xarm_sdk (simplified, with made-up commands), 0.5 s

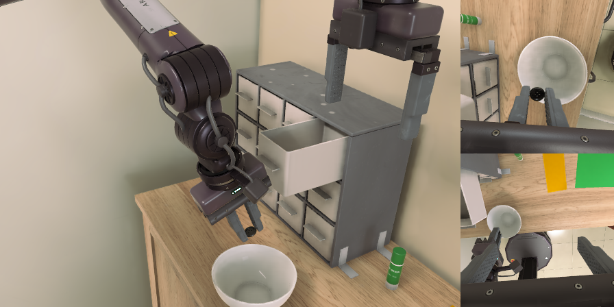R 582 -143 421, 0 0 -100, 0 -100 0, 110. L 517 7 168, 36 0 -93, -93 0 -36, 20. Camera 214 -480 613, 42 77 -47, 88 -48 1
right.set_servo_cartesian([581.5, -143.1, 420.9, 180.0, 0.0, 0.0])
right.set_gripper_position(850)
left.set_servo_cartesian([516.8, 6.6, 168.2, -158.8, 0.2, -90.0])
left.set_gripper_position(157)

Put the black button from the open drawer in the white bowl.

right.set_servo_cartesian([581.9, -143.2, 420.6, 180.0, 0.0, 0.0])
left.set_servo_cartesian([525.1, 6.6, 101.6, -165.9, -0.1, -89.9])
left.set_gripper_position(130)
